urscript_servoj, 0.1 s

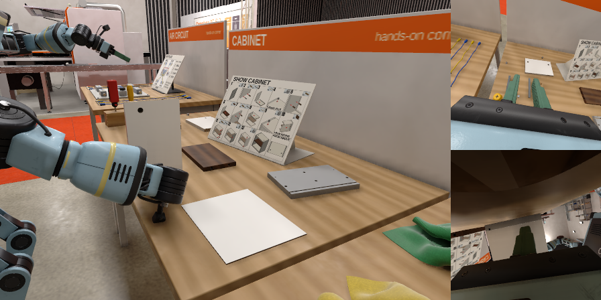R joints 64 55 -59 55 145 -83 65, 481 -363 794, 3 94 -35, -100 3 0, 0. L joints 101 78 -69 116 52 -49 45, 595 392 1086, 87 -7 -50, -9 -100 -1, 26. Torso joints 426. Base. Camera 311 -1097 1139, 46 83 -33, 88 -48 1
servoj([1.1132, 0.9613, -1.0266, 0.9677, 2.5345, -1.4529, 1.1361]) # right
rq_move(255) # right
servoj([1.7620, 1.3543, -1.2074, 2.0231, 0.9099, -0.8596, 0.7840]) # left
rq_move(194) # left
set_torso([0.426])
set_base([0.000, 0.000, 0.0000])

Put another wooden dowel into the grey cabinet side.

servoj([1.1179, 0.9593, -1.0223, 0.9332, 2.5307, -1.4828, 1.1232]) # right
set_base([0.000, 0.000, -0.0002])
